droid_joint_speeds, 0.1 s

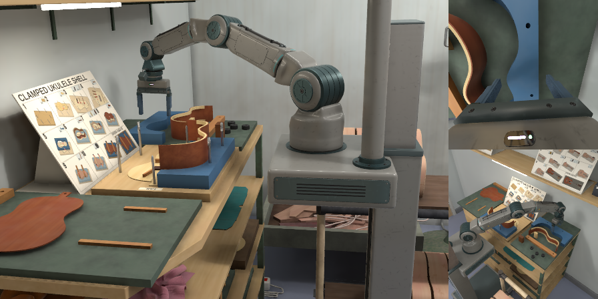R joints 37 63 11 45 -9 71 61, 656 -381 961, 4 0 -100, 100 -1 4, 96. Torso joints 564. Base. Camera 33 1357 1346, 20 -94 -28, -98 -20 -4

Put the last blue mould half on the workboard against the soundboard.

[-0.03, 0.18, -0.03, -0.28, -0.02, 0.17, -0.03, 0.12, 0.000, 0.000, 0.000, 0.00]
